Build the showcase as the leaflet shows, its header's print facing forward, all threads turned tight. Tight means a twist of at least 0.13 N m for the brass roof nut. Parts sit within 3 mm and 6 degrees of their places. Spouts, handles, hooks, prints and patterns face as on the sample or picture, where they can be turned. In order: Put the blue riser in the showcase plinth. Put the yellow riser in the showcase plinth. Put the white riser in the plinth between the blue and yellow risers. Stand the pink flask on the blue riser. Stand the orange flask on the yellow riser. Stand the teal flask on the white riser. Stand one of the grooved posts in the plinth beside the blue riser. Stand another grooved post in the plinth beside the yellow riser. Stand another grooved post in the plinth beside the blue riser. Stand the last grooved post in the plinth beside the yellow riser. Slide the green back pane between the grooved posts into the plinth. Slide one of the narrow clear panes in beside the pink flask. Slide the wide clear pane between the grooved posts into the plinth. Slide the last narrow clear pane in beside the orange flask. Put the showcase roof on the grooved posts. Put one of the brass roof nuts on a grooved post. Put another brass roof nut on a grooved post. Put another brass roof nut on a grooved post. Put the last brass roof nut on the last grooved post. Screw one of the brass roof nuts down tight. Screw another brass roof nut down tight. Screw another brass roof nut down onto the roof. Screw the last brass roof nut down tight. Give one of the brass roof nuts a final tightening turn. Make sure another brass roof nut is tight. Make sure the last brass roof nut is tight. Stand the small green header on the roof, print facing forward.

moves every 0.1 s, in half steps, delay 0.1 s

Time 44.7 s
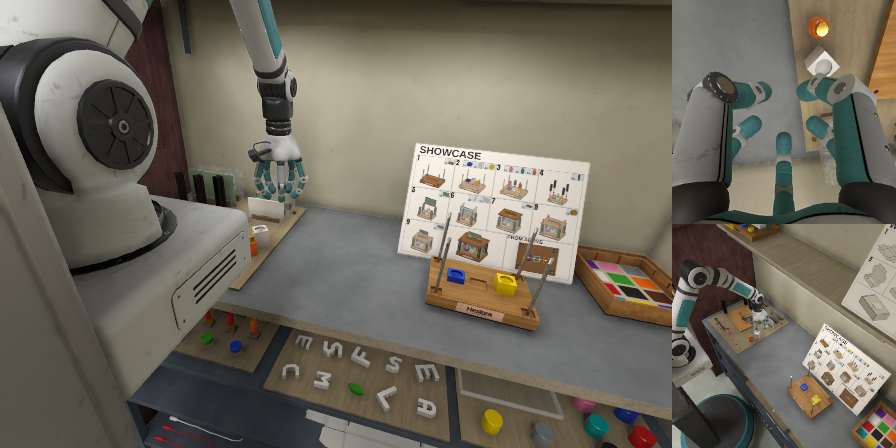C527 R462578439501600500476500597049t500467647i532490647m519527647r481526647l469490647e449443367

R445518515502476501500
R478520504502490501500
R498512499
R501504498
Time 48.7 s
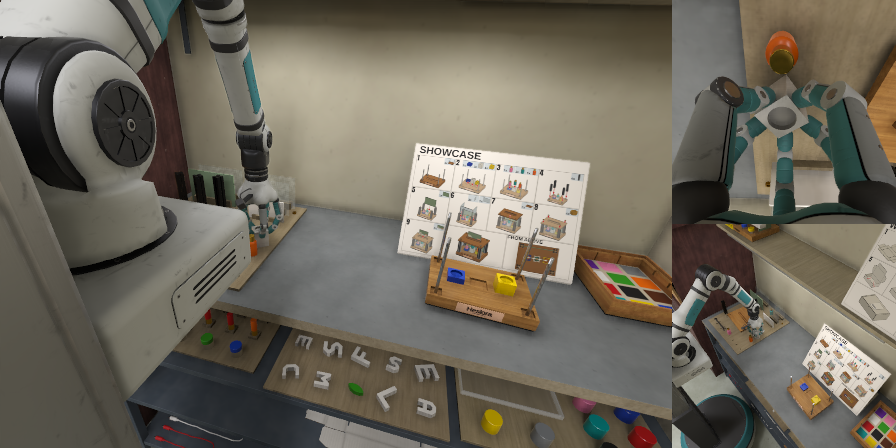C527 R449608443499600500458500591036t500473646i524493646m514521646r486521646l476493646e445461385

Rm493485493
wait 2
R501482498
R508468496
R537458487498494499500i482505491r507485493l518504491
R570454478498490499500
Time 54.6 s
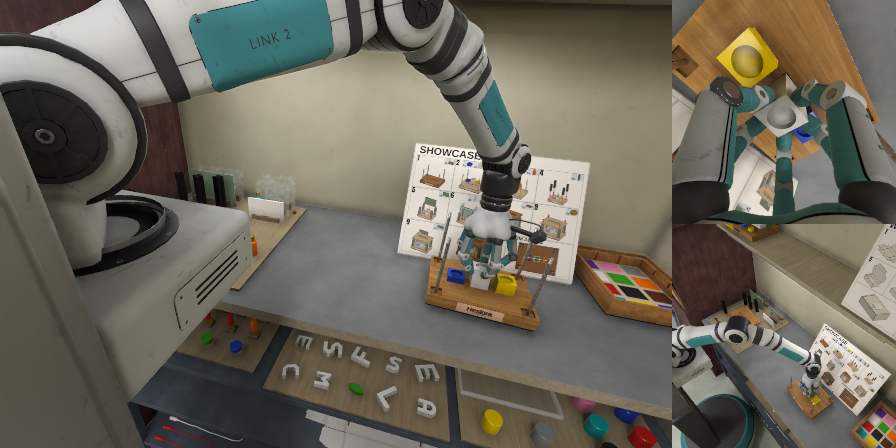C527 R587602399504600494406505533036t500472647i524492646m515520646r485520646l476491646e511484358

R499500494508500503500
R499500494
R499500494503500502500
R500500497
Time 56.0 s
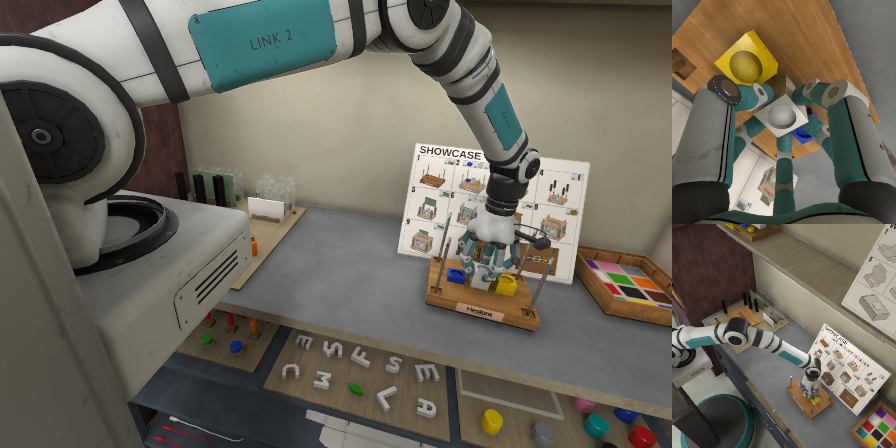C527 R587603398501600499406501533040t500470647i526491647m516522646r485522646l474491647e512484356

Rt500497500m504504500r496504500
Rt500500499i502499500m502502500r498502500l497500500
Rt500501500
hold
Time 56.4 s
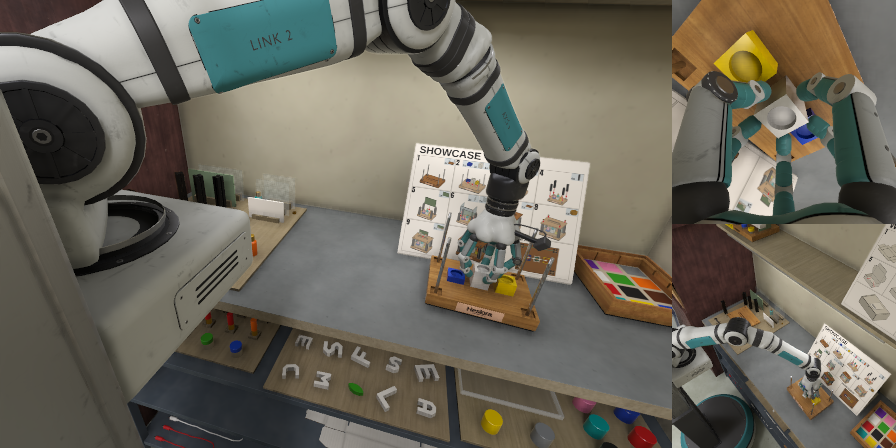C527 R587603398501600499406501533050t500466647i532490647m520527646r480527646l468489647e512485356

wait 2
R497484498
R496464499
R485436504
R470416511
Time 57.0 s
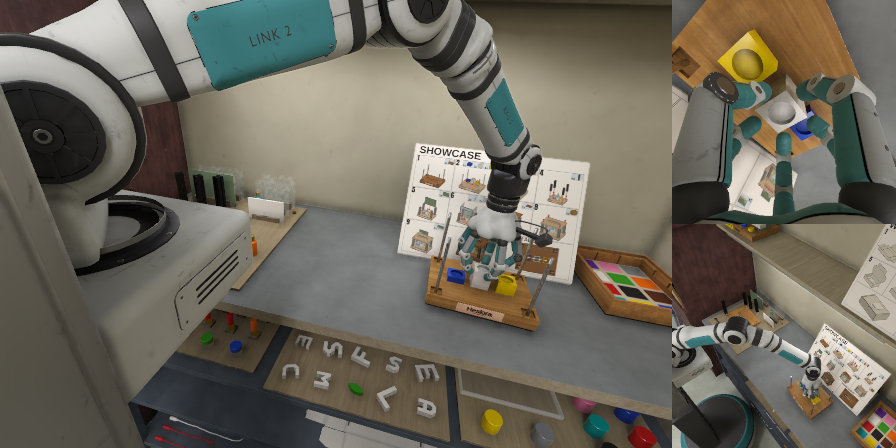C527 R587600398501600499406502533050t500467647i531490647m520527646r480527646l468490647e511482356

R449404520
R429406528500502500500
R409418531
R397434530
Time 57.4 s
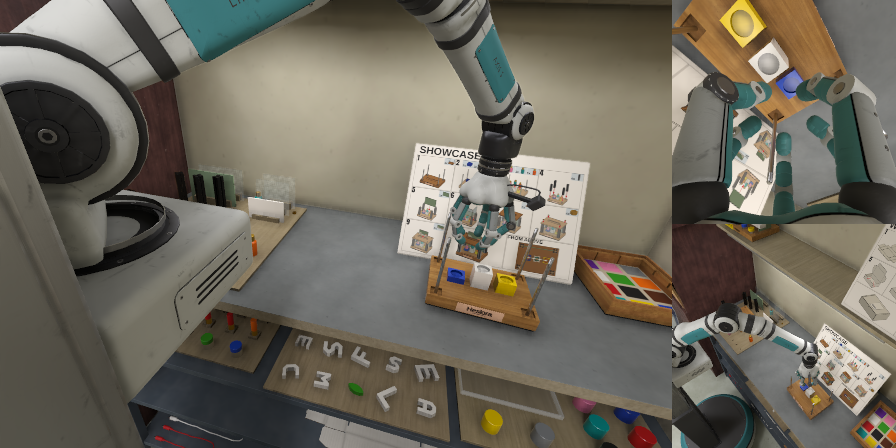C527 R577581403502600499406502534050t500467647i531489647m520527646r480527646l468490647e502466355

R389450524500502503500
R381462518
R376474515500502500500
R375480514500502500500
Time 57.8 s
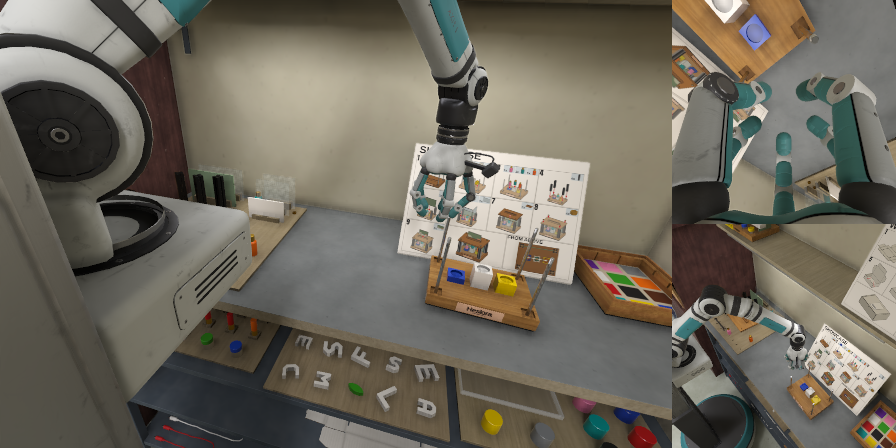C527 R553570408501600499406501535050t500467647i531489647m520527646r480527646l468490647e487450354

R375486514
R376490512500502503500
R375494509
R375494509
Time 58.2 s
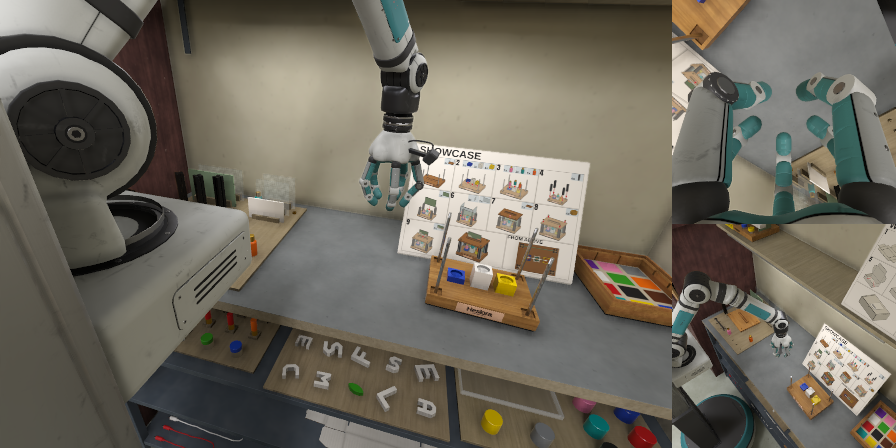C527 R526567411502600499407502536050t500467647i531489647m520527646r480527646l468490647e472440352

R375496506500502503500
R377498507
R377498507
R377498507500502500500
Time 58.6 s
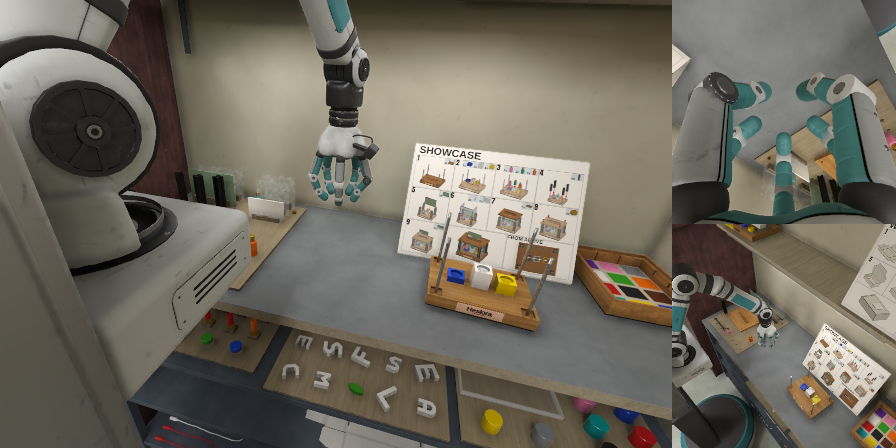C527 R499566413501600500407501538050t500467647i531489647m520527646r480527646l468490647e459435348

R375498506
R375498506500502503500
R377500507
R378500506
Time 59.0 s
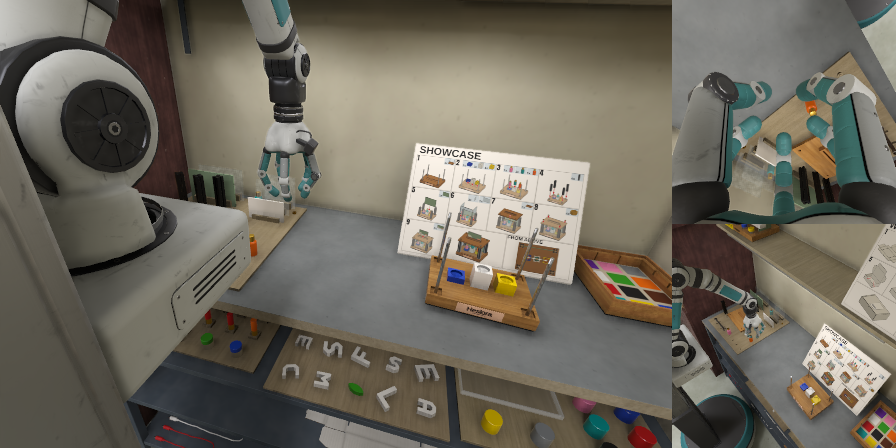C527 R471566415502600499408502539050t500467647i531490647m520527646r480527646l468490647e449431346

R378500506500502503500
R378502506
R376504505500502503500
R376504505
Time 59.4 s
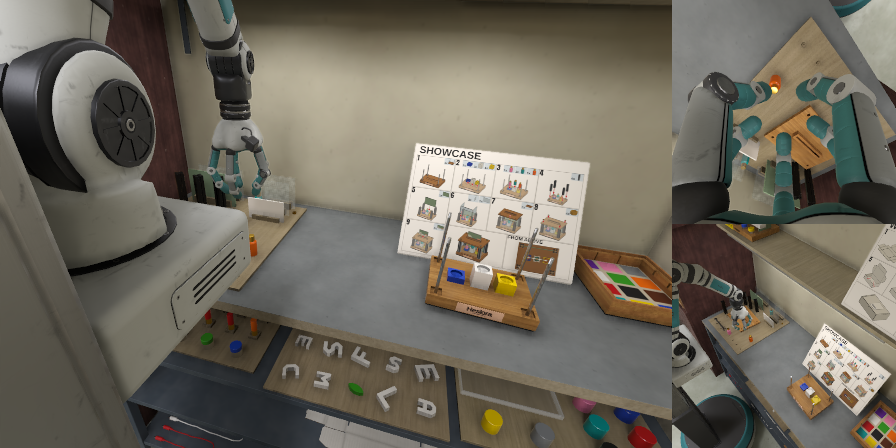C527 R447566416501600500408501540050t500467647i531490647m520527646r480527646l468490647e441431345

R376504505
R378506506500502503500
R388508506
R403512505
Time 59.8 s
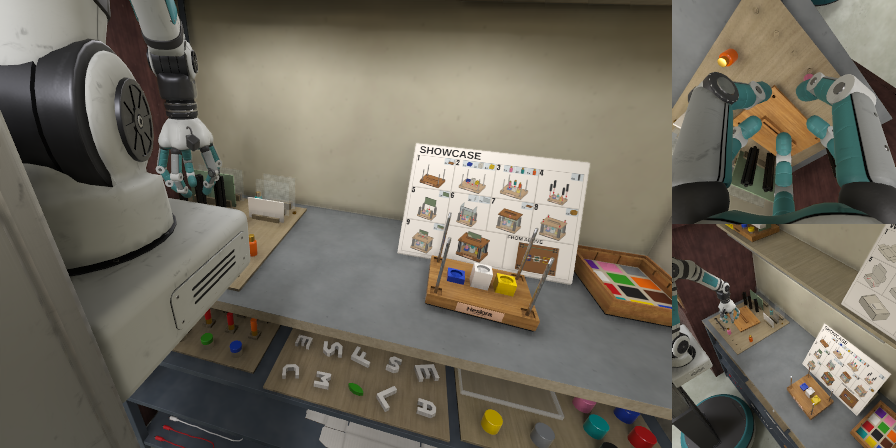C527 R417568417501600500409501541050t500467647i531489647m520527646r480527646l468490647e432432348

R439518503
R474522501
R496514499
hold
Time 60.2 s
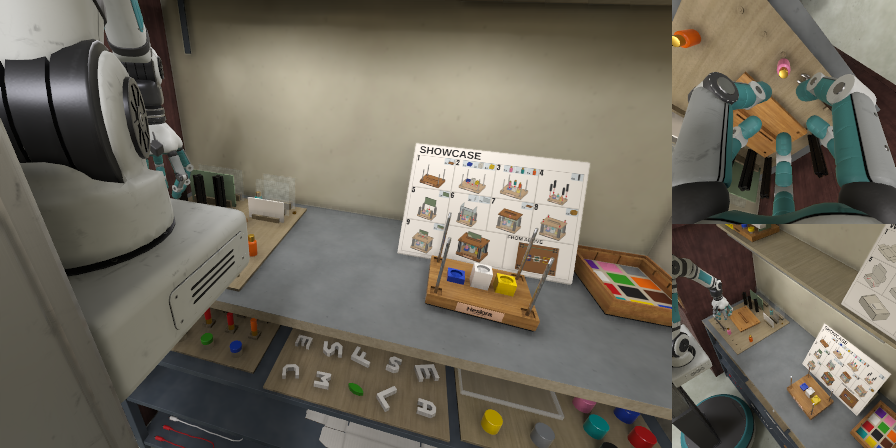C527 R402572418501600499409501541050t500467647i531489647m520527646r480527646l468490647e426435352

hold
hold
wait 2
R504500498
R507500497
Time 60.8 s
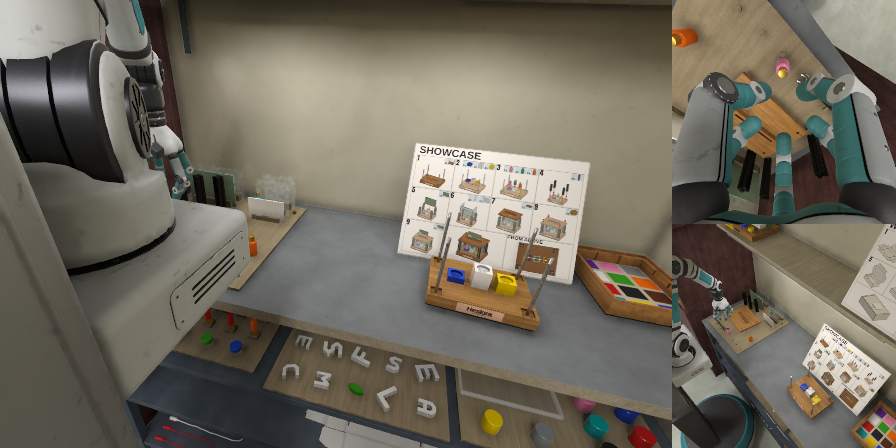C527 R402572418500600500409500541050t500467647i531489647m520527646r480527646l468490647e426435352

hold
R502498497
hold
hold
R501510498t500504500i496501500m498498500r502498500l504501500
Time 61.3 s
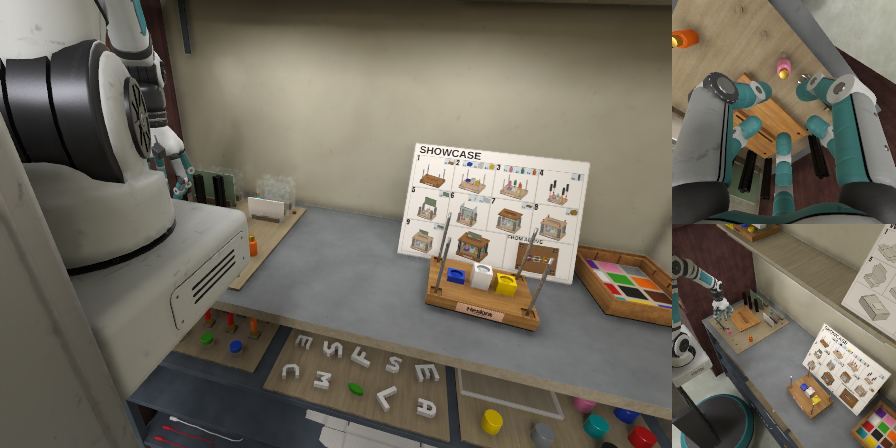C527 R402573418500600500409500541050t500467647i531489647m520527646r480527646l468490647e426435353

R501528498t500505500i495502500m497497500r503497500l505502500
R500554500t500505500i495502500m497497500r503497500l505502500
R500576500t500505500i495502500m497496500r503496500l505502500
R500590500t500504500i496502500m497496500r502496500l505501500
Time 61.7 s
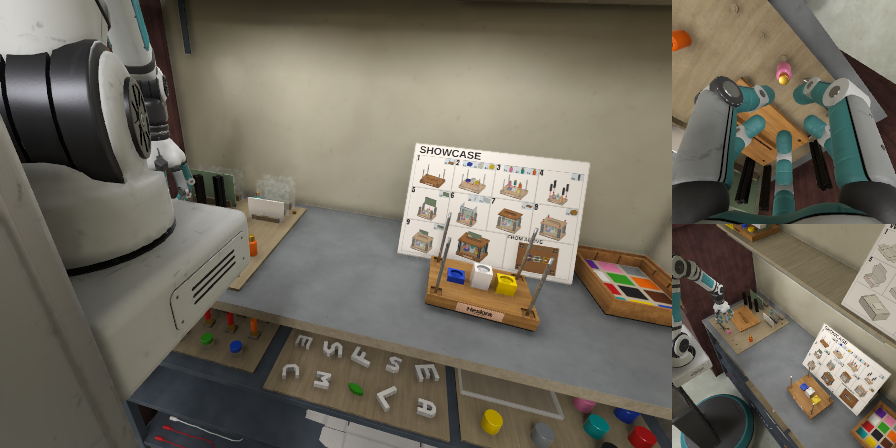C527 R402582418500600499409500541042t500472647i527491647m517524646r483524646l473492647e424438357

R500592500502502501500t500503500m497496500r502496500
R500582497t500503499i495502498m498497499r502497499l505501498
R501566496t500507497i491503496m495494497r505494497l509503496
R502546497t500501500i500499500m500499500r501499500l500501500
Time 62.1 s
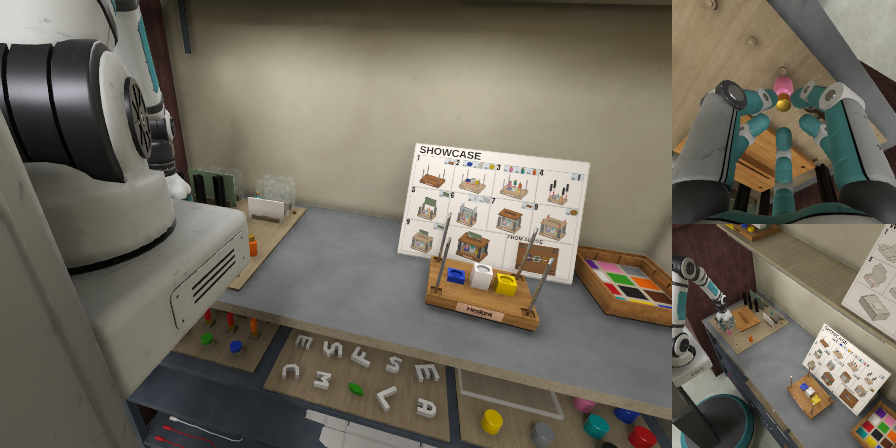C527 R402599418500600499409500542033t500476647i523493647m515520646r485520646l477492647e420448370

R502528497t500498501i503499501l497499501
R501512498
Rl498499501
hold
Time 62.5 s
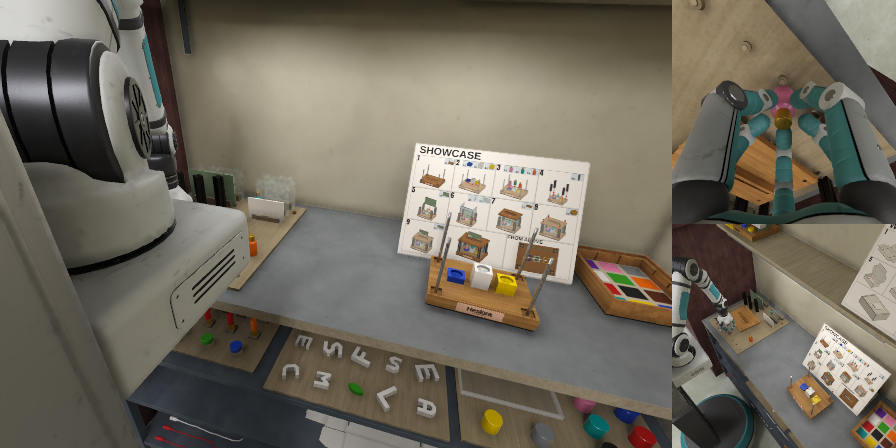C527 R402607418500600500409500542030t500477646i522493646m514519646r486519646l478493646e418453375

hold
Rt500504500i497501500m498498500r501498500l503501500
Rt500505500i496501500m497497500r502497500l505502500
Rt500505500i496501500
Rt500505500i496501500m497497500r503497500l505502500
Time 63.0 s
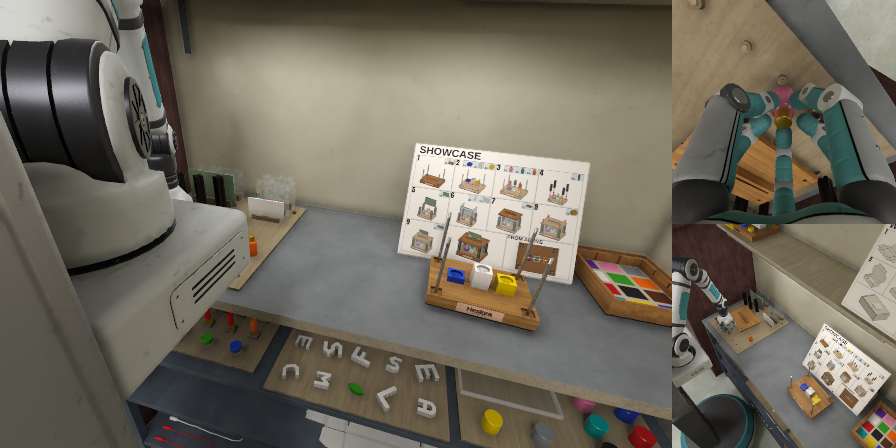C527 R402607418500600500409500542027t500479647i521493646m513518646r487518646l479493647e418453375

Rt500505500i496501500m497496500r503497500l505501500
Rt500505500i496501500r503497500l505501500
Rt500505500i495502500m497496500r502496500l505502500
Rt500505500i495502500m497496500r502496500l506502500
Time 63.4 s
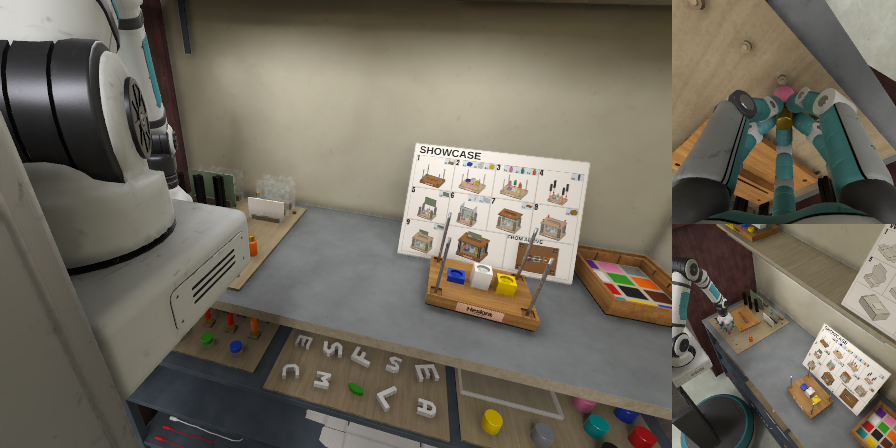C527 R402606418500600500409500542016t500485647i516495647m510514647r490514646l485495647e418453375

Rt500500499i495502500m500500499r499500500l501500499
Rt500502499i499500499m499498499r501499499l503501498
Rt500507496i493502495m495492495r505493495l510503494
Rt500512494i487504492m491487492r509487492l516505491
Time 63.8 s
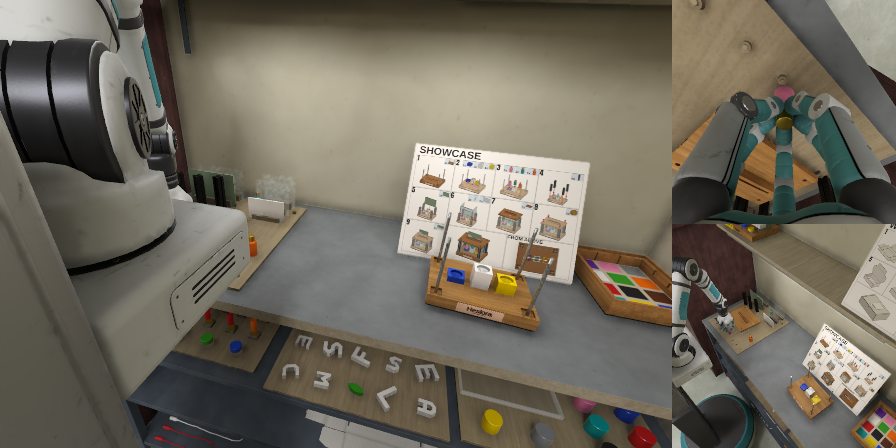C527 R402606418500600500409500542015t500486647i514496647m509513647r490514647l486495647e418452375

Rt500515492i482506489m488483488r512483489l520507488
Rt500514492r511484489
hold
Rm487484488l520506487
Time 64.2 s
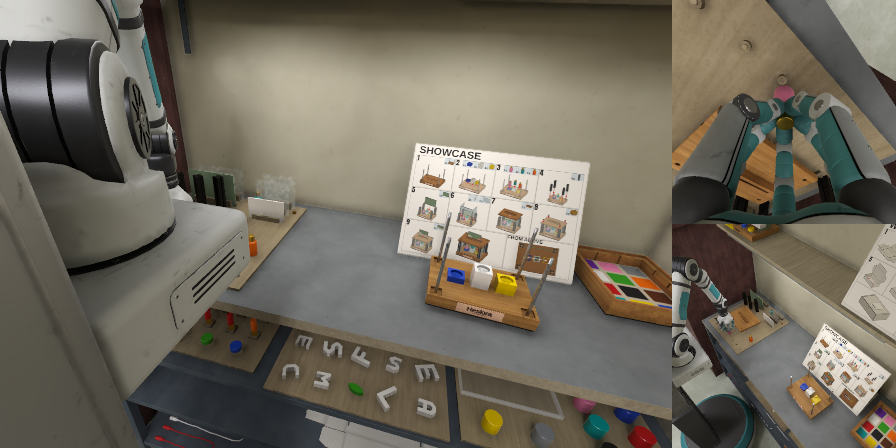C527 R402606418500600500409500542012t500488647i513496646m509512647r491513647l487496647e418452375

Rm488484488
hold
hold
R502484497
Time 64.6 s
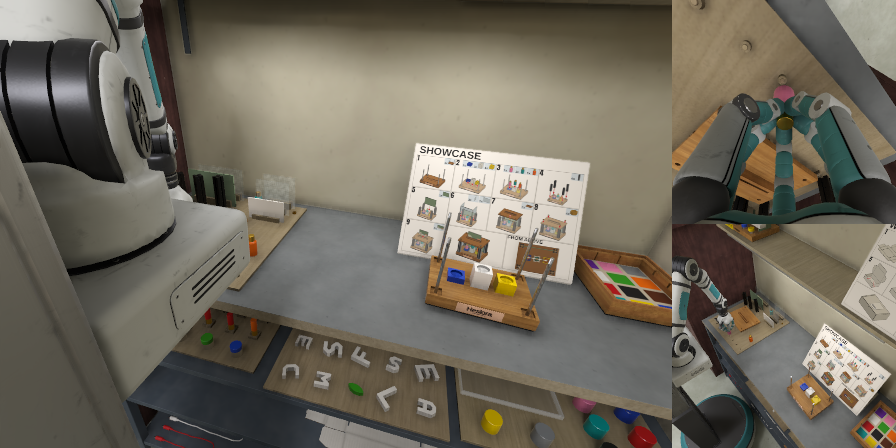C527 R402606418500600500409500542012t500488647i513496646m509512647r491513647l487496647e418452375

R510468497
R545462493
R583462488500502500500
R610468483
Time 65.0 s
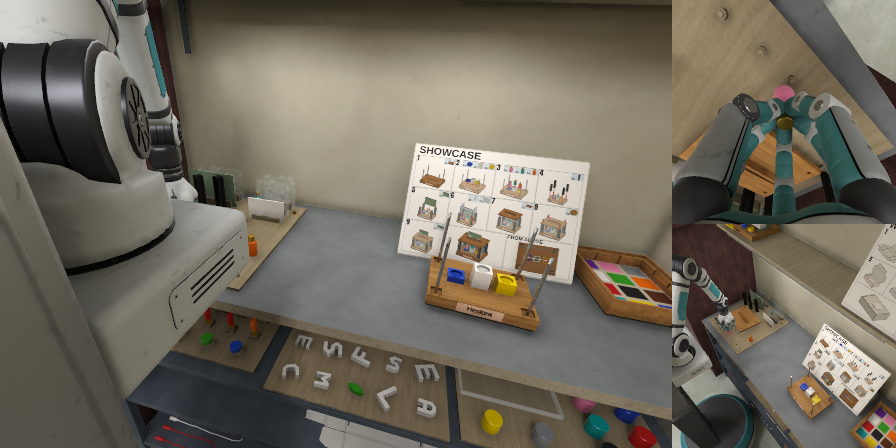C527 R408600417500600500409500542012t500488647i513496646m509512647r491513647l487496647e421449372

R624476481500504500500
R629482482
R629482482500504500500
R629482482i484506489m487485488
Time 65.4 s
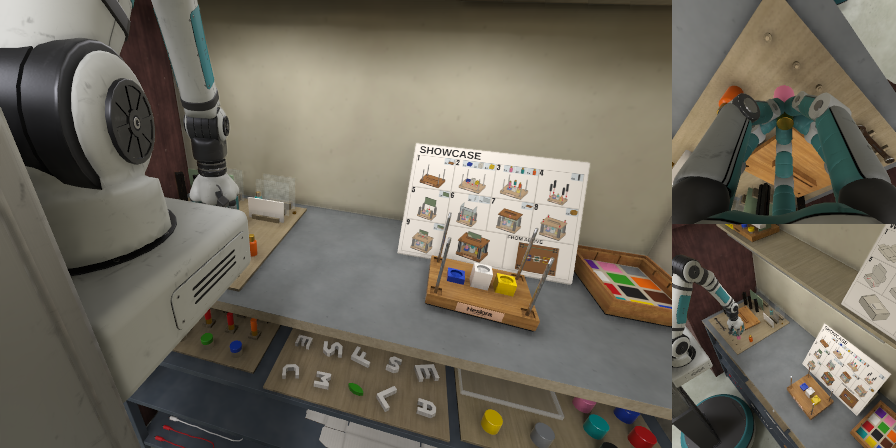C527 R435595414499600500410499545012t500488647i513496646m509512647r491513647l487496647e436443367

R629482484500504497500
R630482487500504497500
R631482488
R632482491500502500500
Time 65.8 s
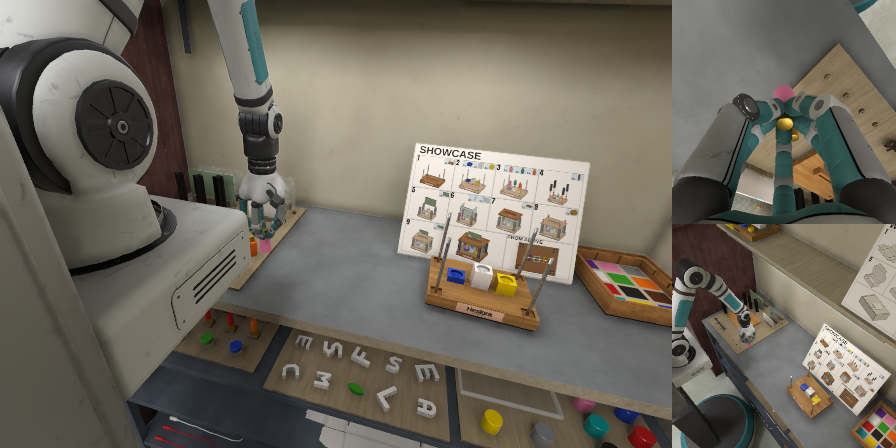C527 R463592411499600500412499547012t500488647i513496646m509513647r491512647l487496647e450440363

R632480491500504500500t500513493i484505490r512484488l520508487
R631480493498504499500
R631480493498504499500
R630480494500504497500
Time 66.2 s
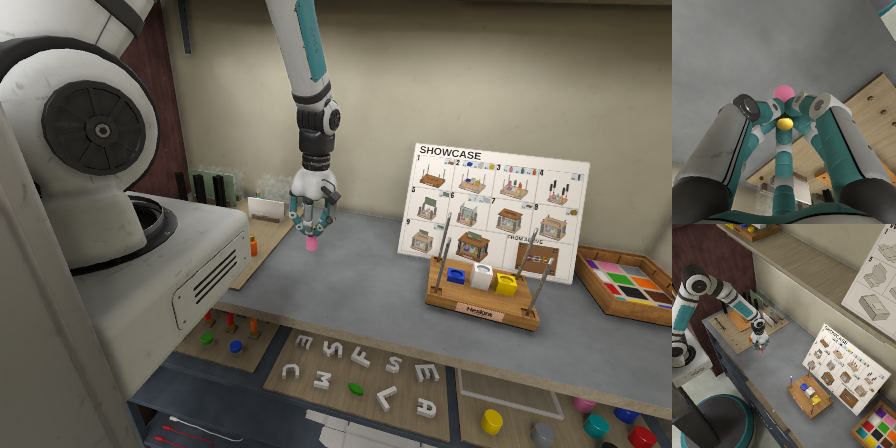C527 R491588410498600500413498549012t500488647i513496646m509513647r491513647l487496647e463441360

R630478494500504497500
R630480494
R630480494500504500500
R628482493
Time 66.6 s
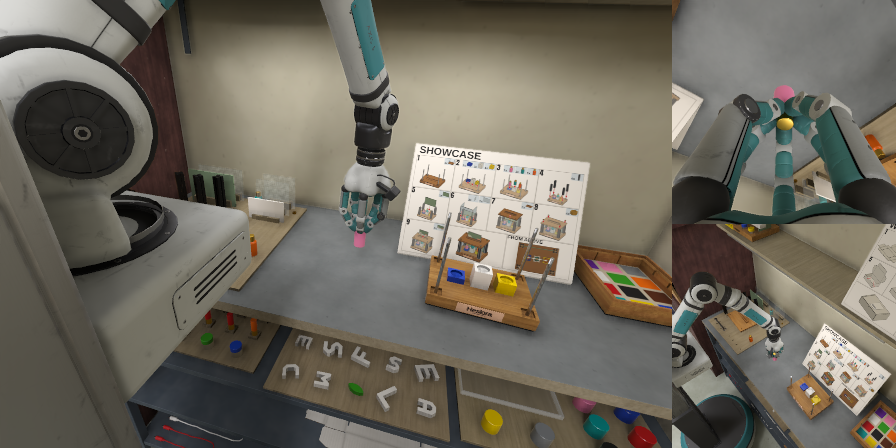C527 R520584409498600499414499551012t500488647i513496646m509513647r491513647l487496647e474445358

R629484492500504500500
R630488490
R628492486500504497500
R626504482500504497500
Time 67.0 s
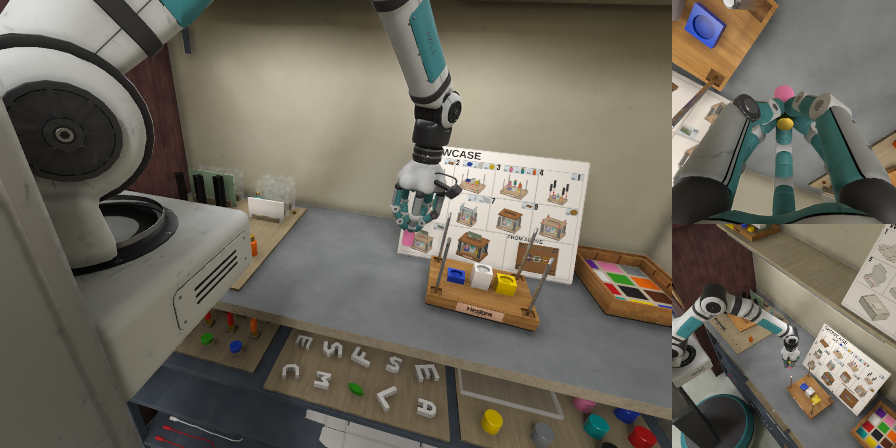C527 R548581408497600499415498553012t500488647i513496646m509513647r491513647l487496647e488453357

R620516477
R603538473500504500500
R577554474
R540552485
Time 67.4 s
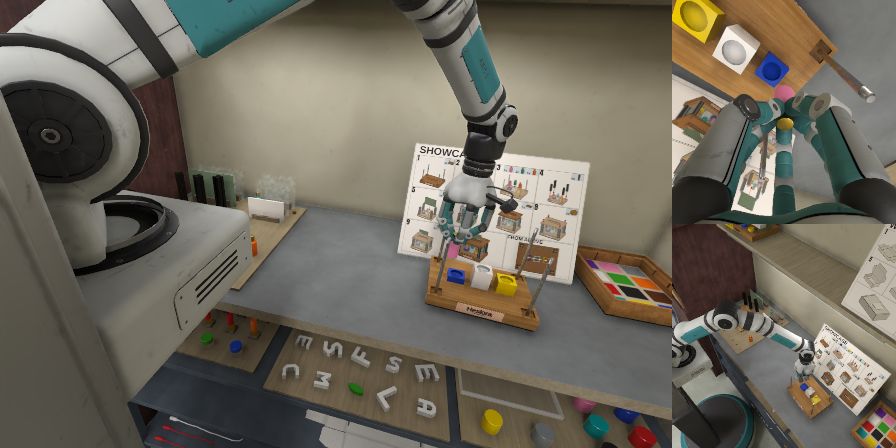C527 R573587403497600499417498556012t500488647i513496646m509513647r491513647l487496647e501466357

R511536495m487485488r513485488l520509486
R497516500
R496504499
hold
